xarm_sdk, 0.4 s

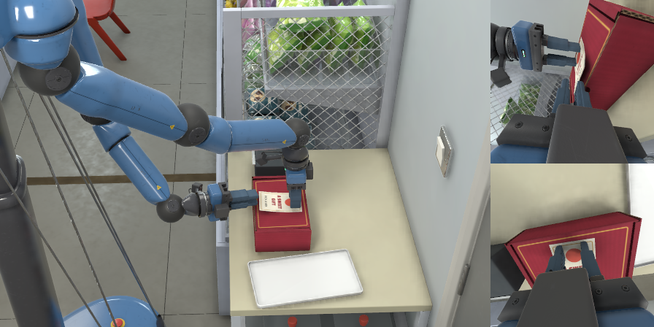R 621 -42 89, 3 -1 -100, -17 -99 0, 30. L 508 -22 97, 99 10 -11, -11 -1 -99, 13. Base. Camera 212 -1414 1407, 15 75 -64, 98 -20 -1
right.set_servo_cartesian([621.0, -41.7, 89.4, 180.0, -1.9, -9.8])
right.set_gripper_position(271)
left.set_servo_cartesian([507.9, -22.4, 97.1, -96.1, -0.2, -84.3])
left.set_gripper_position(119)
base.move(0.0, 0.0, 0.0)

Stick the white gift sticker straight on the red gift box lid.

right.set_servo_cartesian([595.9, -37.1, 97.8, 179.9, -1.8, -9.8])
left.set_servo_cartesian([472.3, 43.1, 105.3, -96.3, -0.3, -83.8])
left.set_gripper_position(481)
base.move(0.1, 0.1, 0.0)
